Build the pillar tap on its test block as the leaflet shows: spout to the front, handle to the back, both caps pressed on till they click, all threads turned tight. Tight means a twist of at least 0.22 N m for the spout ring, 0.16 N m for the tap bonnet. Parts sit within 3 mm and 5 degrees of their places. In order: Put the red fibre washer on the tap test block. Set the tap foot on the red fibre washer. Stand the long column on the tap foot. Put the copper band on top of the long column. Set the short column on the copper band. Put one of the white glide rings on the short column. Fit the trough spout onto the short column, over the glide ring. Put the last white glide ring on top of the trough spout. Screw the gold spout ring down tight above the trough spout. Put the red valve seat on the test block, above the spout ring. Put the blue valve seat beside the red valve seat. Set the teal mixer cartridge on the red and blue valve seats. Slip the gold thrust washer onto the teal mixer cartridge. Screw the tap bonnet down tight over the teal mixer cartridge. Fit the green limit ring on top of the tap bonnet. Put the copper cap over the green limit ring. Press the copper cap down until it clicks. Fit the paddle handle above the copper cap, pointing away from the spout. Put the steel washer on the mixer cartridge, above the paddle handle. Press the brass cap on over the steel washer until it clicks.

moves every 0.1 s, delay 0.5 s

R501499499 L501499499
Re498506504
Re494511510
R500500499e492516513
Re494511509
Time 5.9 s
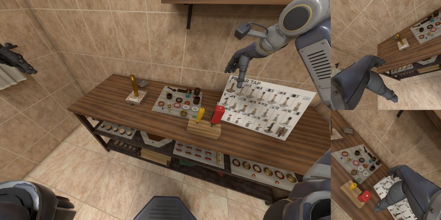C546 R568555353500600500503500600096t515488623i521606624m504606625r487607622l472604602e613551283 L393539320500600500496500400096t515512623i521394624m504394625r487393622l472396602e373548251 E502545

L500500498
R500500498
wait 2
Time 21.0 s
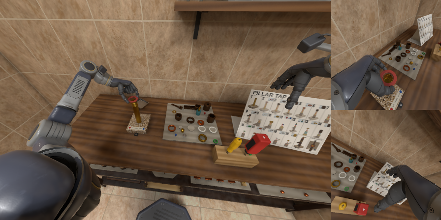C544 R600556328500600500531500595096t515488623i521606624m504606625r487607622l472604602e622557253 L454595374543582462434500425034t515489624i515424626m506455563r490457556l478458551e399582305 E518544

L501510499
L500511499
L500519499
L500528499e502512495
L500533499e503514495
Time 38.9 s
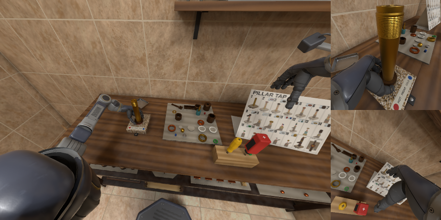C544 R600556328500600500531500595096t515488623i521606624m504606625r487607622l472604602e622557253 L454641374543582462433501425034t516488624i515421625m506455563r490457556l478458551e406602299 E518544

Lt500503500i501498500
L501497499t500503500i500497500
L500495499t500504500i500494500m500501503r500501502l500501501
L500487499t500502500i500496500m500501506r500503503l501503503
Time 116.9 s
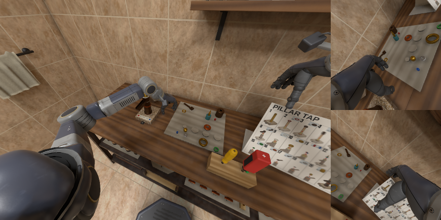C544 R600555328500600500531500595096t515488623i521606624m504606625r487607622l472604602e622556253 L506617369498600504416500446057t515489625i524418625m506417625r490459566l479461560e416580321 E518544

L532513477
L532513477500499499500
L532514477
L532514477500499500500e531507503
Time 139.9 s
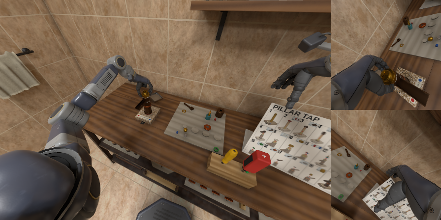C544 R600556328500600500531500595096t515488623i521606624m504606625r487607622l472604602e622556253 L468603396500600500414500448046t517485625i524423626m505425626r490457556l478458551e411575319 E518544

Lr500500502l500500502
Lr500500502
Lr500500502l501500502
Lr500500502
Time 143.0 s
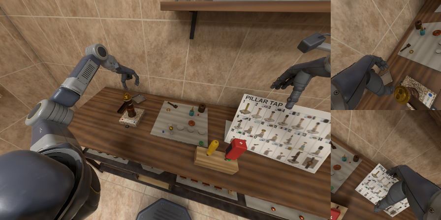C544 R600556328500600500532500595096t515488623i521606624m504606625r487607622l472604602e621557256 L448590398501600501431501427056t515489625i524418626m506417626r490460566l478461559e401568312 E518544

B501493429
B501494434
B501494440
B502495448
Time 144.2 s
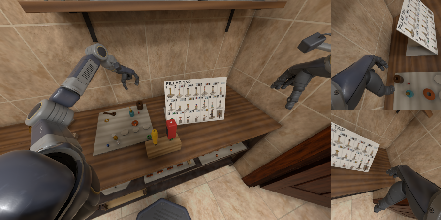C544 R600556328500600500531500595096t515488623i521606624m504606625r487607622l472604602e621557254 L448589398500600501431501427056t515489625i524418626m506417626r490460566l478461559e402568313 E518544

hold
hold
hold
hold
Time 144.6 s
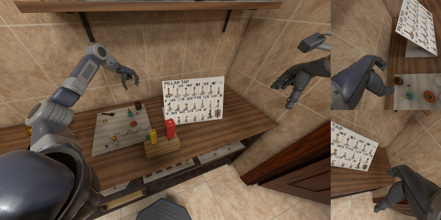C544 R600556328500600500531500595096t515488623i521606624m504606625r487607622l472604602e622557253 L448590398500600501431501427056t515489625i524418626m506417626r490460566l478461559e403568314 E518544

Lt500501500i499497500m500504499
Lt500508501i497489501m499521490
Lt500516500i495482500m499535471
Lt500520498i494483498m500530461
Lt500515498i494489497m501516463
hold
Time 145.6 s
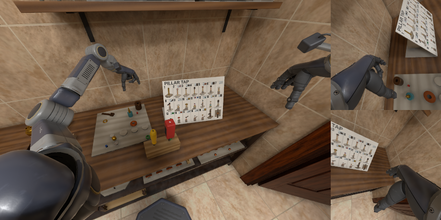C544 R600556328500600500531500595096t515488623i521606624m504606625r487607622l472604602e622557253 L448590398500600501431501427066t515507624i518398625m505454590r490460566l478461559e403568314 E518544

L500503499500495500500t500483502i500518502
L500506498500491500500t500485501i500516501
L500509498500487500500t500490500i500512500
L499512499500483500500t500490500i500511500
L500513499501482500500t500487500i500512500
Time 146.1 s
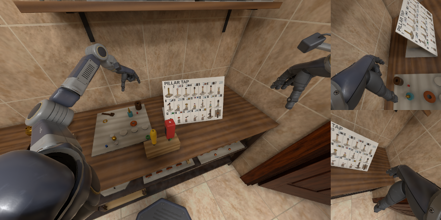C544 R600556328500600500531500595096t515488623i521606624m504606625r487607622l472604602e622557253 L448590398500600501431501427072t515513623i515395624m506456574r490460566l478461559e403568314 E518544

L500513498501482500500i500512500
L499512498500482500500t500491500i500512500e497501497
L500512499500482500500t500491500i500508500e499500499
L500512499500482500500t500490500i500506500e501500501
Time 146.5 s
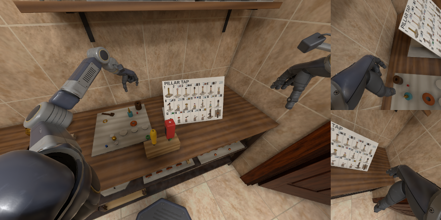C544 R600556328500600500531500595096t515488623i521606624m504606625r487607622l472604602e622557253 L448592398500600500441500419044t515495625i515415625m506456574r490460566l478461559e402569312 E518544

L500513499500482500500t500499499i500504499
L499513499500482500500t500493498i501511498m500500498r500500499l501500499
L500513498500482500500t500498500i500501500m500501500r500500501l501500500
L500513498500482500500t501491498i501506498m500500499r500500499l501500499
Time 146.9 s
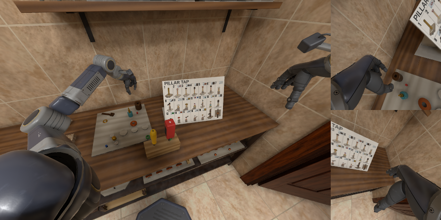C544 R600556328500600500532500595096t515488623i521606624m504606625r487607622l472604602e622557253 L448598398500600501466501406024t515482625i515430626m506456574r490460566l478461559e400572310 E518544

L500513499500482500500t500501501i499496501m500500501r500500501l500500501
L499513499500482500500t500499500i499500500e508502507
L500512499500482500500t500493498i500506498m500500498r500499498l500500499e508501507
L500512498500482500500t500499500i500497500m500500501r500499500l500501500e510501509
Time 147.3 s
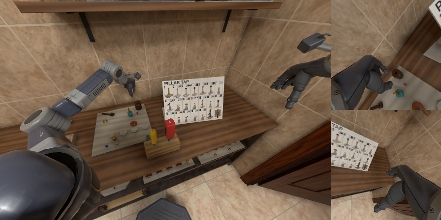C544 R600556328500600500532500595096t515488623i521606624m504606625r487607622l472604602e622557253 L447604399500600501493501400012t515475624i516438625m506456574r490460566l478461559e400573310 E518544

L499513498500482500500i499495501m500500501r500500501
L499513499500482500500l500500501
L500513499500482500500
L500513499500482500500
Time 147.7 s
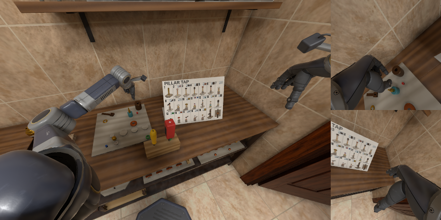C544 R600556328500600500531500595096t515488623i521606624m504606625r487607622l472604602e622557253 L447611398500600501521501402008t515471624i516439625m506457574r490460566l479461559e402575312 E518544

L500513499500482500500
L499513498500482500500r500500499
L499512498500483501500e516501510
L499512499499483501500
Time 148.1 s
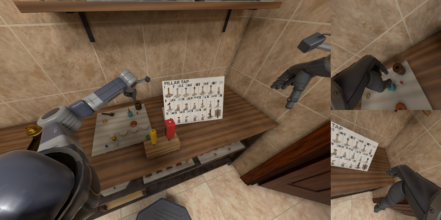C544 R600556328500600500531500595096t515488623i521606624m504606625r487607622l472604602e622557253 L447616398500600501547500412007t515469624i515437625m506456574r490460566l478461560e407576315 E518544

L500512499500482500500
L500513499500482500500
L500513499500482500500
L500513499500482500500
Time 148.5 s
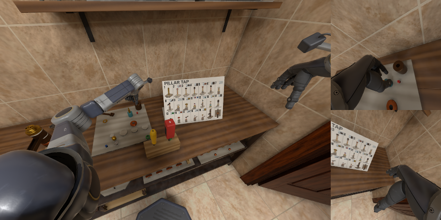C544 R600556328500600500531500595096t515488623i521606624m504606625r487607622l472604602e622557253 L447623398501600501570500429008t515470624i515437625m506456574r490460566l478461560e413579319 E518544

L499513498500482500500
L499512498500483500500
L499511499500485500500
L500508499500488500500
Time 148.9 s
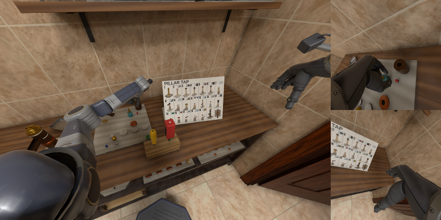C544 R600556328500600500532500595096t515488623i521606624m504606625r487607622l472604602e622557253 L446629398500600500587500450008t515470624i515437625m506456574r490460566l478461560e420581323 E518544

L500505499500492500500
hold
hold
hold
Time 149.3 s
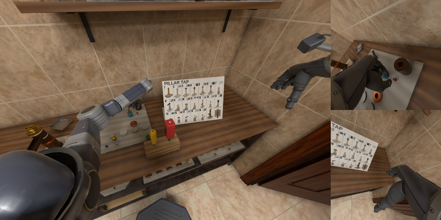C544 R600556328500600500532500595096t515488623i521606624m504606625r487607622l472604602e622557253 L446635398500600500597500476008t515470624i515437625m506456574r490460566l478461560e429583325 E518544

hold
hold
hold
hold
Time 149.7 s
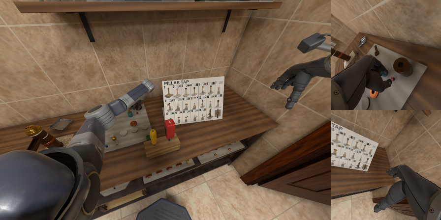C544 R600556328500600500531500595096t515488623i521606624m504606625r487607622l472604602e622557253 L446638398500600500599500488008t515470624i515437625m506456574r490460566l478461560e433583327 E518544

L499503499500497500500
L499507498500495500500e508499503
L500512497500494500500e508500501
L499514497500495500500
L499514497500497500500
L500512498
L500507498
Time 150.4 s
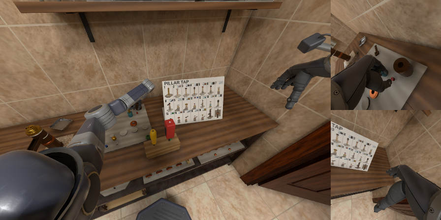C544 R600556328500600500531500595096t515488623i521606624m504606625r487607622l472604602e622557253 L446638398500600500599500490008t515470624i515437625m506456574r490460566l478461560e434584327 E518544

L499502499
hold
L500499499
hold
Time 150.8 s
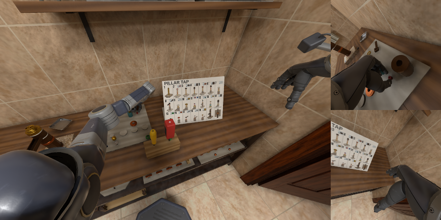C544 R600556328500600500531500595096t515488623i521606624m504606625r487607622l472604602e622557253 L446644397500600500600500497008t515470624i515437625m506456574r490460566l478461560e437585327 E518544

hold
Lt500496500i501504500
hold
Li500504500
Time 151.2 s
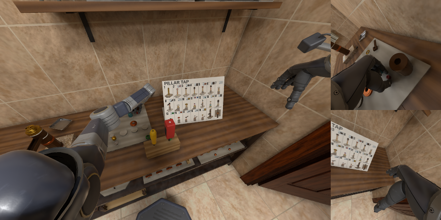C544 R600556328500600500531500595096t515488623i521606624m504606625r487607622l472604602e622557253 L446646397500600500600500497008t515470624i515437625m506456574r490460566l478461560e437586327 E518544

Lt500497500i500504500
Lt499497500i500504500
Lt500499500i500501500
Lt501495498i501505498m500500498r500500498l501500498
Lt501494498i501506498m500500497r500500497
Lt501492498i501507498m500500497r500500497l501500497
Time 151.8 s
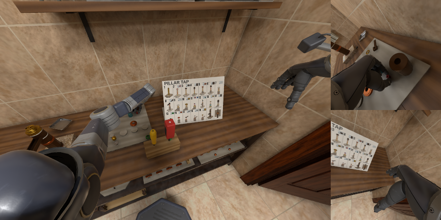C544 R600556328500600500531500595096t515488623i521606624m504606625r487607622l472604602e622557253 L446646397500600500600500497003t515466624i516440625m506456574r490460566l478461560e437586327 E518544

Lm500500497r500500497
L499494498i501507498m500500497r500500497l501500498
L499484498500501500500m500500497r500500497l500500498
L499475496500506500500m500500497r500500497l500500498
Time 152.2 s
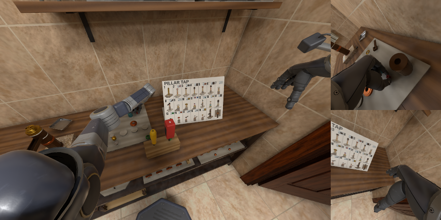C544 R600556328500600500531500595096t515488623i521606624m504606625r487607622l472604602e622557253 L446646397500600500600500497001t515466624i516442626m506456574r490460565l479461559e437586327 E518544

L499470493500512500500
L498470490500515500500m500500497r500499498l500499498
L497472489500517500500e473493492
L498474489500518500500e474491492
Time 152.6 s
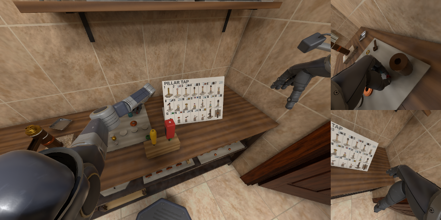C544 R600556328500600500531500595096t515488623i521606624m504606625r487607622l472604602e622557253 L446645397500600500600500497001t515465624i516442626m506456570r490460562l479461556e437585327 E518544

L498475489500518500500m500499499r500498499l500499499e476491491
L498475489500517499500e478491491
L498475489499517499500
L498475489499517500500
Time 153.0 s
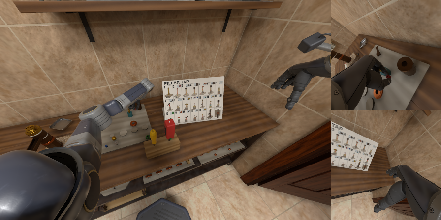C544 R600556328500600500531500595096t515488623i521606624m504606625r487607622l472604602e622557253 L446635395500600500599500485001t515465624i516442625m506456567r490460559l479461554e427583325 E518544

L498474490500518500500
L499475489500518500500
L498475489500517500500
L498475489500517500500e483488488
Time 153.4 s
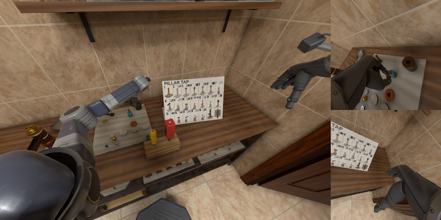C544 R600556328500600500531500595096t515488623i521606624m504606625r487607622l472604602e622557253 L445622390500600501590500456001t515465624i516442625m507455565r490458557l478459552e416579321 E518544

L498474489500517500500e484488488
L499474489500517500500e485489488
L499475490500518499500
L498475490500518499500
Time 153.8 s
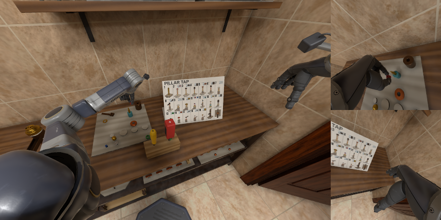C544 R600556328500600500531500595096t515488623i521606624m504606625r487607622l472604602e622557253 L444611386500600500574500433001t515465624i516442625m507455565r490458557l478459552e407575316 E518544

L498475490500517500500
L499479491500514500500
L499484493500510500500
L499490495500506500500
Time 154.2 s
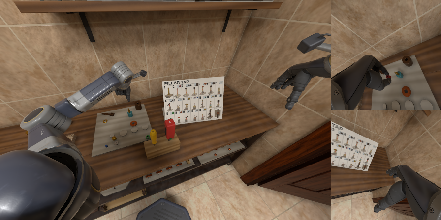C544 R600556328500600500532500595096t515488623i521606624m504606625r487607622l472604602e622557253 L443600382500600500554500416001t515465624i516442625m507455565r490458557l478459552e399570310 E518544

L499496497500503500500
hold
hold
hold
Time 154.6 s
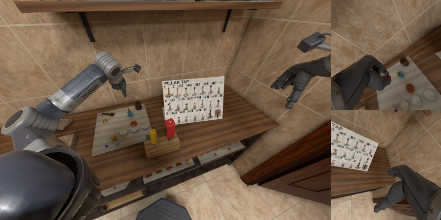C544 R600556328500600500531500595096t515488623i521606624m504606625r487607622l472604602e622557253 L443589378500600500531500405001t515465624i516442625m507455565r490458557l478459552e395568305 E518544

hold
L501499499
L501500499
hold
